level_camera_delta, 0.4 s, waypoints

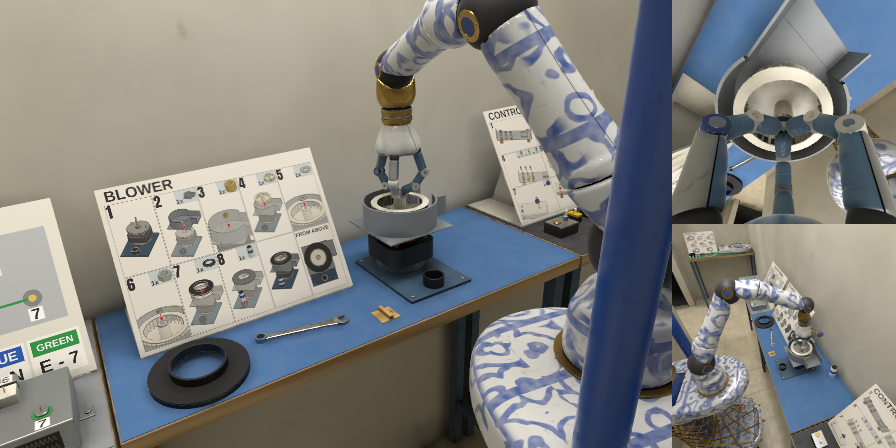R 107 364 988, 2 100 -1, 68 -1 -74, 8, tips 0 -12 132, 10 5 132, -11 5 132. Base. Camera 1351, -3 39 92, 100 7 0

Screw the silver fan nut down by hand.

R500500500500501500505t500498500i503501500m498501500 B500500500
